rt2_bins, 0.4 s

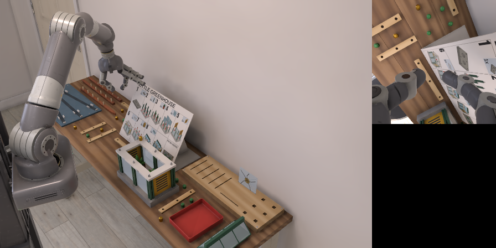R 427 553 1099, 12 9 -99, 98 -19 10, 24, tips 0 -24 176, 30 123 159, 0 22 178, -30 125 157. Camera 189 -1141 2026, 27 78 -57, 94 -34 -2

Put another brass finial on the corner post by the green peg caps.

0 125 200 139 137 135 141 216 128 128 128 128 128 128 128 128 128 128 128 128
